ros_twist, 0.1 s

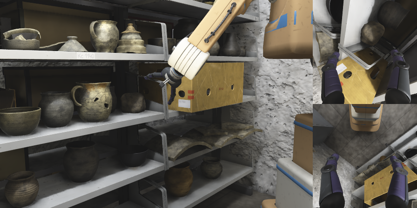R 284 4 617, 0 0 -100, 0 100 0, 126, tips 0 -74 146, 0 74 147. L 404 534 369, 74 44 -51, 10 67 73, 126, tips 0 75 146, 0 -74 147. Camera -845 569 478, 99 -2 -14, -2 -100 -1

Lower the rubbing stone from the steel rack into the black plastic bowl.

right_twist: {linear: {x: 0.000, y: 0.000, z: 0.000}, angular: {x: 0.00, y: 0.00, z: 0.00}}
right_gripper: {position: 0.126}
right_thumb: {thumb_x: 0.000, thumb_y: 0.000, thumb_z: 0.000}
right_index: {index_x: 0.000, index_y: 0.000, index_z: 0.000}
left_twist: {linear: {x: -0.017, y: 0.036, z: -0.019}, angular: {x: -0.84, y: -0.74, z: 1.18}}
left_gripper: {position: 0.126}
left_thumb: {thumb_x: 0.000, thumb_y: 0.000, thumb_z: 0.000}
left_index: {index_x: 0.000, index_y: 0.000, index_z: 0.000}
